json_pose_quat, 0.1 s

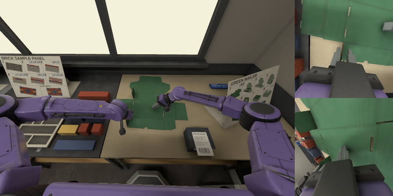R 561 -30 816, 5 67 -74, -5 -74 -67, 0. L 448 130 858, 38 -5 -93, -6 -100 3, 23. Base. Head 2 50. Camera 125 2 1425, 65 2 -76, 3 -100 0
{"right": {"position": [0.561, -0.030, 0.816], "rotation": [0.361, -0.932, 0.031, -0.016], "gripper": 0.000}, "left": {"position": [0.448, 0.130, 0.858], "rotation": [0.019, 0.981, -0.026, 0.192], "gripper": 0.023}, "base": [0.000, 0.000, 0.000], "head": [0.030, 0.868]}

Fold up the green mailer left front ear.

{"right": {"position": [0.560, -0.028, 0.808], "rotation": [0.357, -0.933, 0.031, -0.012]}, "left": {"position": [0.449, 0.133, 0.856], "rotation": [0.005, 0.978, -0.024, 0.206]}, "head": [0.029, 0.867]}
